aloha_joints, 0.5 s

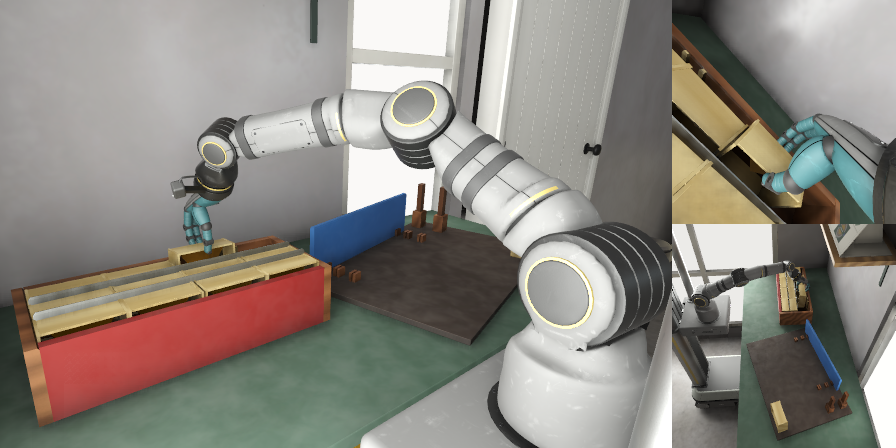R joints 8 56 45 60 -60 50 41, 660 145 143, -6 -1 -100, 100 0 -6, 38, tips 12 13 104, 20 64 105, 5 64 106. Torso joints 583. Base. Camera -89 436 428, 74 -60 -30, -62 -78 2
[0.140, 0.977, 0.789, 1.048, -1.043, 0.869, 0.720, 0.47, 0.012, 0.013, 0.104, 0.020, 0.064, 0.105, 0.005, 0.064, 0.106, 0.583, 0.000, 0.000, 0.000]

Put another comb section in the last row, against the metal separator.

[0.148, 1.006, 0.798, 1.070, -1.088, 0.848, 0.756, 0.29, 0.012, 0.020, 0.103, 0.020, 0.061, 0.105, 0.005, 0.061, 0.105, 0.583, 0.000, 0.000, 0.000]
